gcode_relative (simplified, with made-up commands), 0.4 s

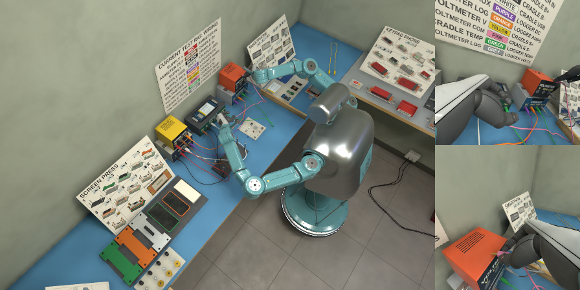R 712 -83 227, 62 5 -79, 8 -100 0, 0, tips 14 35 125, 16 56 126, 7 45 62. L 647 169 165, -4 -88 -47, -100 5 0, 11, tips 15 -28 125, 15 -66 125, 6 -43 74. Base. Camera 122 1046 1474, 31 -44 -85, -82 -57 -1

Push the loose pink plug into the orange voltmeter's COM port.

T1 G91 G1 X-27.0 Y2.3 Z-19.5 A0.2 B-0.9 C-3.1 S0.0
T1 M100 (thumb) 1.9 9.3 -5.0
T1 M100 (index) 2.4 -8.8 -5.3
T2 G91 G1 X0.3 Y0.3 Z0.0 A0.0 B0.0 C0.0 S11.2
